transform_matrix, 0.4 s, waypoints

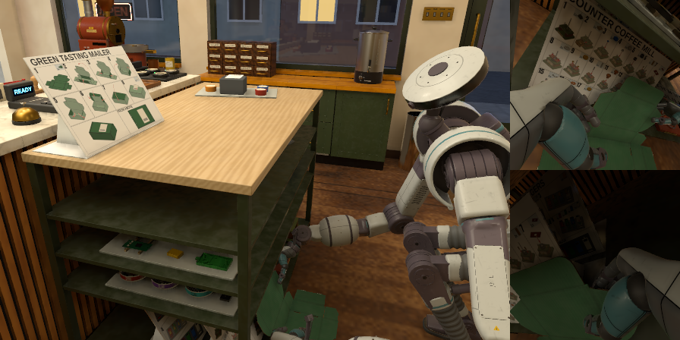R 759 -8 156, -15 87 -47, 94 -2 -33, 26, tips 22 34 153, 30 80 154, 6 81 154. L 615 319 227, -10 -88 -47, -94 -8 34, 38, tips 21 -29 153, 30 -87 154, 6 -87 154. Base. Camera 469 1294 1240, 26 -88 -39, -96 -29 1
right matrix: 0.297 0.943 -0.153 0.759 0.499 -0.016 0.867 -0.008 0.815 -0.334 -0.475 0.156; gripper: 0.026; thumb: 0.022 0.034 0.153; index: 0.030 0.080 0.154; middle: 0.006 0.081 0.154
left matrix: 0.339 -0.936 -0.097 0.615 -0.473 -0.080 -0.878 0.319 0.814 0.343 -0.469 0.227; gripper: 0.038; thumb: 0.021 -0.029 0.153; index: 0.030 -0.087 0.154; middle: 0.006 -0.087 0.154
base: 0.000 0.000 0.000

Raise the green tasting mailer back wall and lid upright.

right matrix: 0.298 0.942 -0.152 0.759 0.498 -0.018 0.867 -0.008 0.814 -0.334 -0.475 0.156; gripper: 0.016; thumb: 0.022 0.039 0.153; index: 0.030 0.074 0.154; middle: 0.006 0.074 0.154
